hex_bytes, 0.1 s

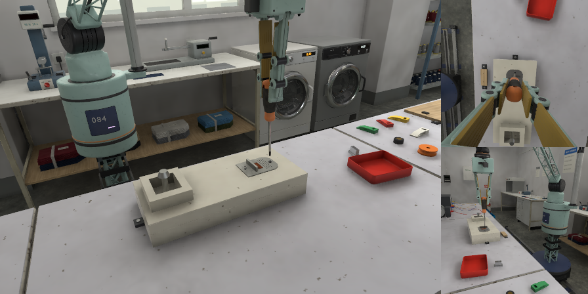R 110 198 686, 0 100 0, 33 0 -94, 31. Camera 461, -2 45 89, 100 5 0

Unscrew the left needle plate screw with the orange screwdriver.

7FF7FC8097FF7FF9FBFE0
